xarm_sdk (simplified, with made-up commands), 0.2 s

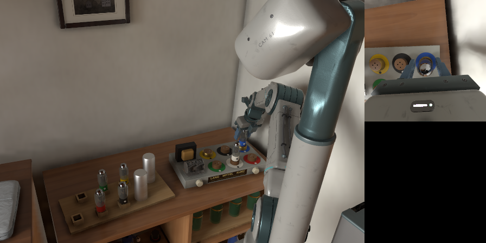R 673 -412 102, 36 -4 -93, -11 -99 0, 54. Base. Camera -322 501 921, 74 -44 -50, -50 -87 3
arm.set_servo_cartesian([673.3, -411.5, 102.2, 179.9, -21.2, -6.4])
arm.set_gripper_position(416)
base.move(0.0, 0.0, 0.0)

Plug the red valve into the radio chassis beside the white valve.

arm.set_servo_cartesian([672.5, -411.1, 108.6, 179.8, -21.2, -6.3])
base.move(-0.1, 0.0, 0.0)
